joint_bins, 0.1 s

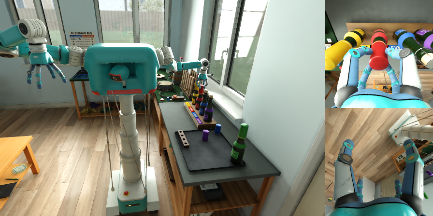R joints 82 81 -52 116 -68 105 148, 366 -317 548, 0 0 -100, 0 100 0, 126, tips 0 -73 123, 72 0 123, 0 72 123, -72 0 123. L joints -60 21 80 87 -119 99 -39, -259 662 271, -1 -1 -100, 71 71 -1, 42, tips 0 28 123, 28 0 123, 0 -27 123, -27 0 123. Torso joints 584. Base. Camera 1194 75 793, -89 14 -44, 15 99 2

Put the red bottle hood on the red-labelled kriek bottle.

128 128 128 128 128 128 128 255 128 128 128 128 128 128 128 128 128 128 128 128 128 128 128 128 128 128 128 111 128 131 128 132 128 128 128 124 128 124 128 128 128 128 128 128
